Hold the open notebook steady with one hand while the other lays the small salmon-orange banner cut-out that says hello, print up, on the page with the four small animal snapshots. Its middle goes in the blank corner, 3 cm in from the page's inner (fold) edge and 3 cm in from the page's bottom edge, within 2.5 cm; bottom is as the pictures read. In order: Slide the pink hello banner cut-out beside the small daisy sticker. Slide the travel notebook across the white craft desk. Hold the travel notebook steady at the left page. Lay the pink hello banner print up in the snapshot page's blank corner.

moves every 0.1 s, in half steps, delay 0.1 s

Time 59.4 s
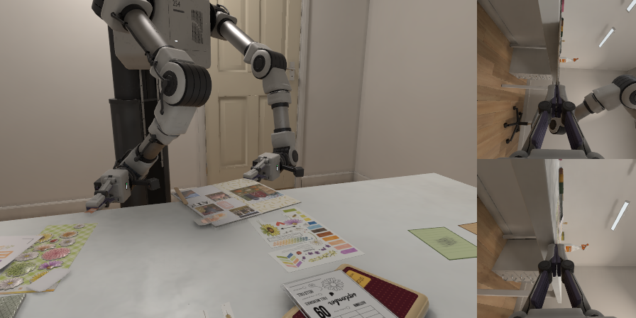C516 R422575420492505400499400495000e469512448 L507575469445504417498400497001e524502545

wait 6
R500500502
hold
hold
hold
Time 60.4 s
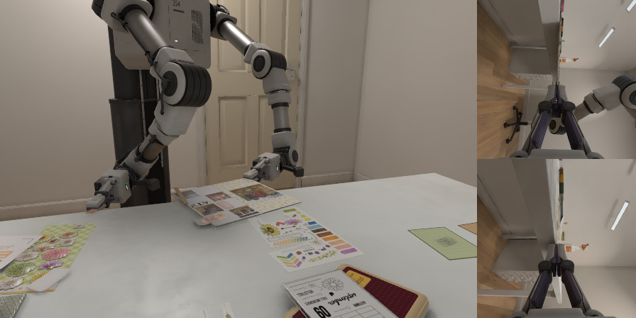C516 R422575420492505400499400495000e469513448 L507575469445504417498400497001e524502545

R498492502
R498486502500498500500
R500484500504492502500
R500484498510486503500
R500486496518484505500
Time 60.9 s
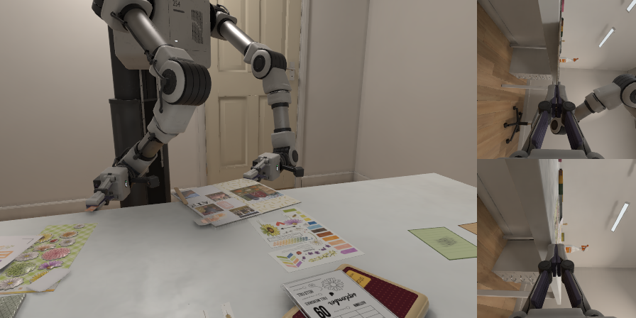C516 R422573420494507400500400493000e469511446 L507575469445504417498400497001e524502545

R502488494526486504500
R505488492530486504500
R511488489531482506500
R517488485525478506500
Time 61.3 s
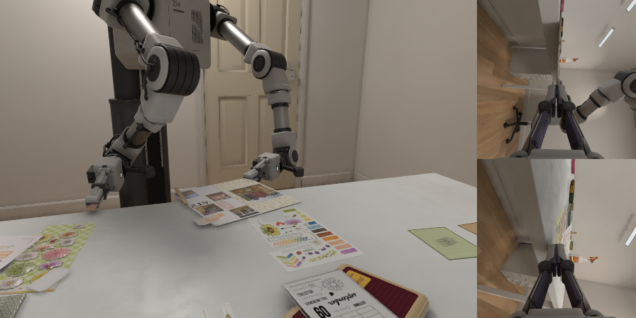C516 R423571419504524403504403476000e463503436 L507575469445504417498400497001e524502545

R525488482518474505500
R533488481510470503500
R541490483504470504500
R545494486498472502500
